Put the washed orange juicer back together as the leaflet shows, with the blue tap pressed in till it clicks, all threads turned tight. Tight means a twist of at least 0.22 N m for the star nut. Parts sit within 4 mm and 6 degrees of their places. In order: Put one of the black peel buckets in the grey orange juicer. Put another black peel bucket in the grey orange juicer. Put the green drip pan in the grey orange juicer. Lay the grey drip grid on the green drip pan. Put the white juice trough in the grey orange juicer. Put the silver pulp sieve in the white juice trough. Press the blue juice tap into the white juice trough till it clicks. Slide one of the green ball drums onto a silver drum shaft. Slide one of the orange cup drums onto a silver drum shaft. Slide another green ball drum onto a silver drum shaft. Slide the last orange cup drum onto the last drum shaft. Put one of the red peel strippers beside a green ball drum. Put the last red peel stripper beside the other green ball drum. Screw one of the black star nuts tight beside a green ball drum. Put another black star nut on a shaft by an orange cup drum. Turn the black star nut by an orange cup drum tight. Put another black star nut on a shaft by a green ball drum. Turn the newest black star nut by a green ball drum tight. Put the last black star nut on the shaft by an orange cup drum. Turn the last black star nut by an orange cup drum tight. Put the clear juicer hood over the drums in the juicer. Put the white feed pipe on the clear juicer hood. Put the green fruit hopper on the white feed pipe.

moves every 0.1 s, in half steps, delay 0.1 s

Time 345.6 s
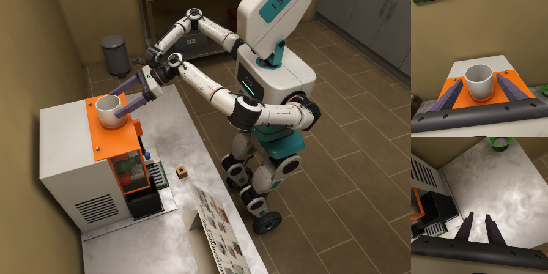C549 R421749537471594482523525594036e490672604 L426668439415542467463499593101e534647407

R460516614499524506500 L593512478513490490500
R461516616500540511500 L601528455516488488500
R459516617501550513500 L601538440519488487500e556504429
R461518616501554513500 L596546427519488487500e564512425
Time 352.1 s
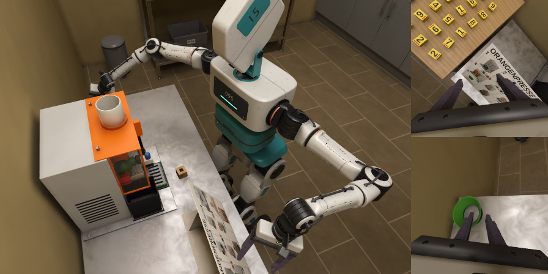C549 R339782564445580524582547532036e440692559 L543731325470594483407475527101e629683368

R480538507
R484528505
R492516504
hold
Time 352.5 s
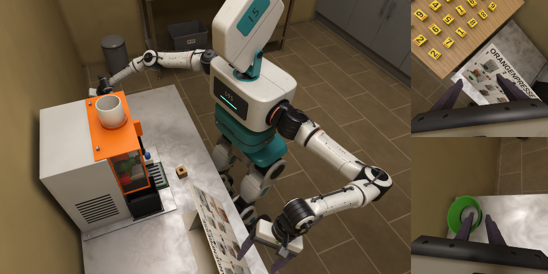C549 R335790566445580524582547532036e438700551 L543731325470594483407475527101e629683368

hold
R500500500500500500464
hold
hold
hold
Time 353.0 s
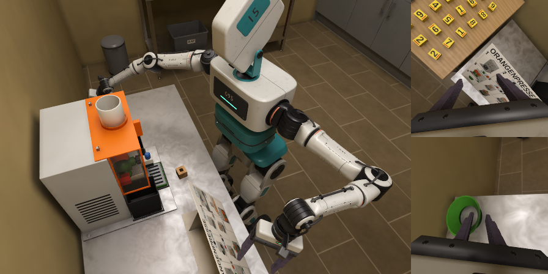C549 R335790566445580524582547532036e438700551 L543731325470594483407475527101e629683368

hold
hold
R502504501
hold
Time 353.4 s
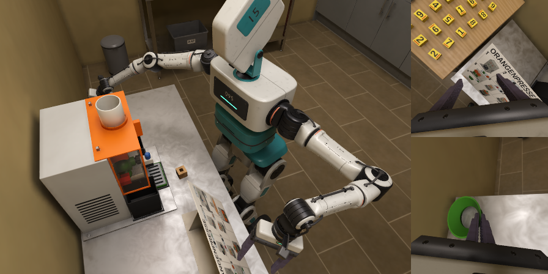C549 R334789566444580523582548532006e438700551 L543731325470594483407475527101e629683368

hold
R506476495501498498500
R514448485501496498500
R524422468500490500500
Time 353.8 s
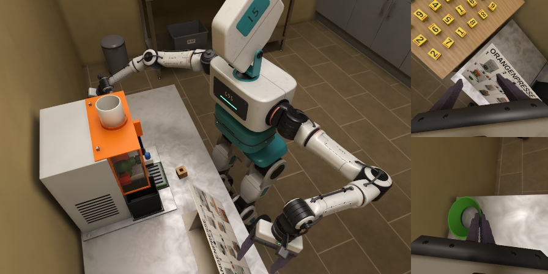C549 R336784564445580523582547534005e439694556 L542731325470594483407475527101e629683368

R536410452500486500500
R542400444500484500500e539444574
R543396439500482500500e544460565
R545394439498480499500e542476554
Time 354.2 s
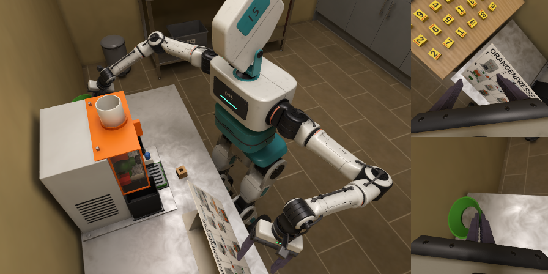C549 R344763553442580516577547543005e447682572 L543730325470594483407475527101e629682368

R545394439498480499500e539486544
R545394439500480500500
R547394440500482500500
R547394440500482500500
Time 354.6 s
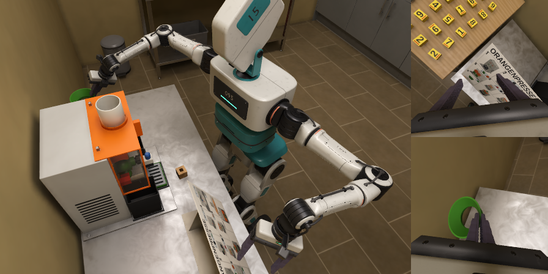C549 R355740540440580508570547554005e454680581 L543731325470594483407475527101e629682368

R548394439500480497500
R548394439500480497500
R548396436500482500500
R549396434500482500500
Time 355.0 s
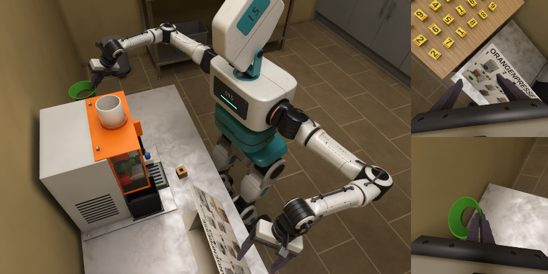C549 R365717527440580499562547563005e455678582 L543730325470594483407475527101e629682368

R551396435498480499500
R552398434498480499500e486466479
R552400434501480498500e482454471
R551398431501480498500
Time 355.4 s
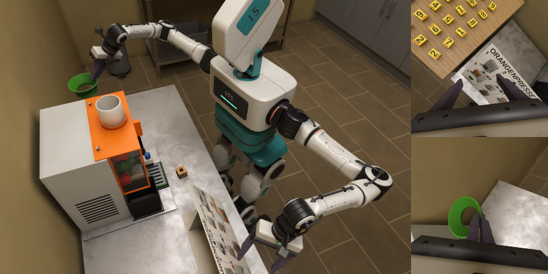C549 R376694513441580491552547571005e452671577 L543731325470594483407475527101e629682368

R554402431500480500500
R555404429500482500500
R555406429500482500500
R556408425498482499500
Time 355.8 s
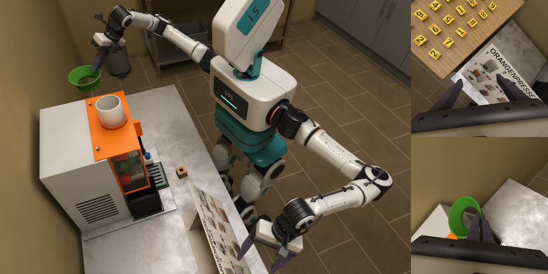C549 R388673497443580483541546578005e448660568 L543730325470594483407475527101e629682368

R557412423498482499500e495436449
R560416420500480500500e501434446
R562422417499480502500e503440442
R564432411499482502500e505444436
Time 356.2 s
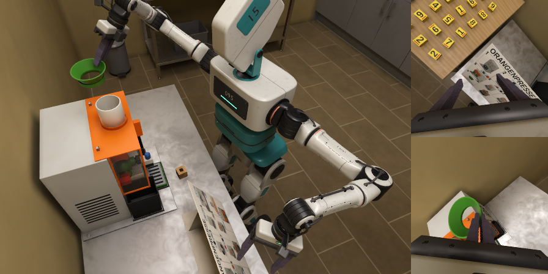C549 R402654480446581475530546584005e447646555 L543731325470594483407475527101e629683368

R565444406499482502500e507446433
R565466406500482500500
R559488411498484499500
R544510428498488499500
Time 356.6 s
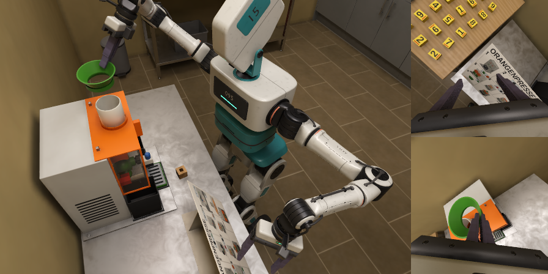C549 R416646459450581468519546587005e448637541 L543731324470594483407475527101e629683368

R531522446499490502500
R520522463499492502500
R512518477498494499500
R506510489
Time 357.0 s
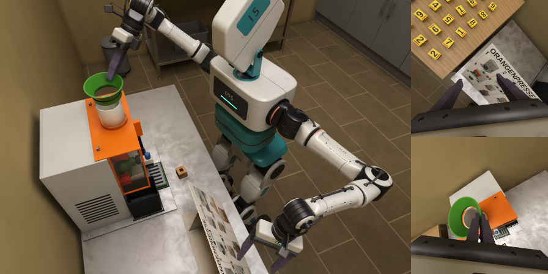C549 R421651450452580465514546588005e447637537 L543731325470594483407475527101e629683368

hold
hold
hold
hold
R496508499494502498500
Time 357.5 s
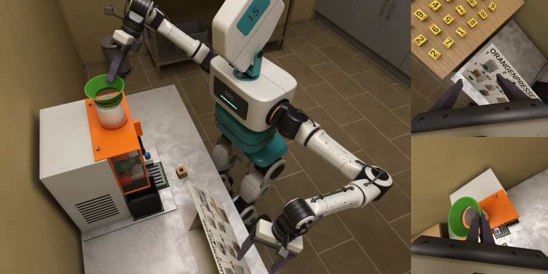C549 R421651450452580465513546588005e447637537 L543731325470594483407475527101e629683368

R492518497489504494500e494512518
R492520497
R497518498
R500518500
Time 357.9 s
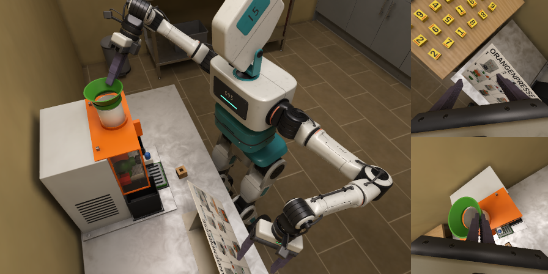C549 R420655449454580462516550585005e446639539 L543730325470594483407475527101e629682368

R500514500
R500508500
hold
hold
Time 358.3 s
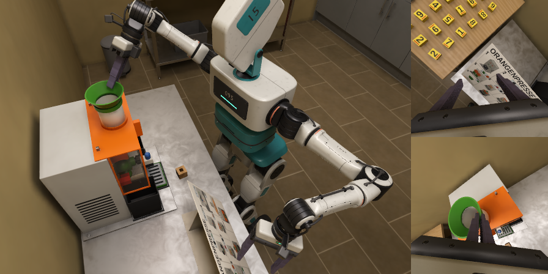C549 R420657449454580462516550585005e445641540 L543731325470594483407475527101e629682368

hold
R500504500
R500510500
R499510502
R499506502
